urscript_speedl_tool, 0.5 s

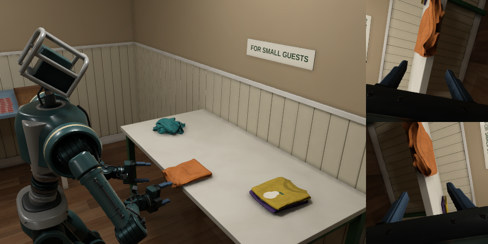R -69 853 1228, 69 15 71, 14 -99 7, 80. L -182 859 1411, 96 15 25, -14 99 -7, 79. Base. Camera 874, 0 38 92, 100 0 0

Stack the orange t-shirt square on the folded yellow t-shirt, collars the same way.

speedl(in_tool([0.067, -0.005, 0.073, -0.08, -0.04, -0.02]), a=5) # right
rq_move(70) # right
speedl(in_tool([0.069, 0.000, 0.073, 0.08, -0.05, 0.02]), a=5) # left
rq_move(69) # left
set_base([0.000, 0.000, 0.000])
